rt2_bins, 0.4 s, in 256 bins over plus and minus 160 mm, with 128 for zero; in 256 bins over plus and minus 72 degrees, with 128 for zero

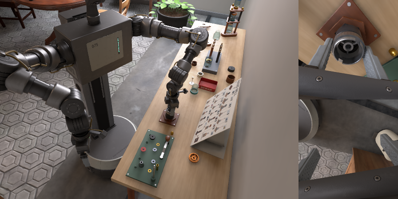R 458 -357 961, 0 0 -100, 83 -56 0, 110. L 447 212 797, -1 0 -100, 85 -52 -1, 55. Base. Camera 973 -516 1764, -50 51 -70, 69 72 3

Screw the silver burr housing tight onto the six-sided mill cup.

0 128 128 128 128 128 128 0 129 128 128 128 128 39 147 128 128 128
